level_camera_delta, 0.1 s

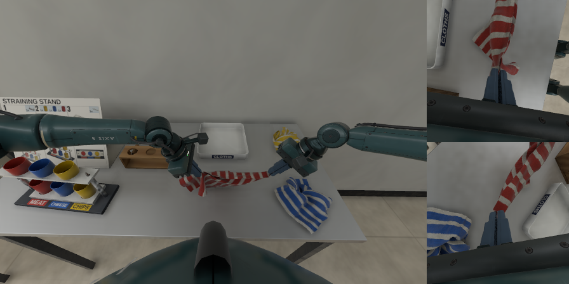R 202 442 330, -49 87 10, -72 -47 50, 2. L -54 440 323, 38 92 10, -5 13 -99, 2. Base. Head 0 43. Camera 578, 0 68 73, 100 0 0

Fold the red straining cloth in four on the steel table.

R501516480502499498502 L500517480503499501502
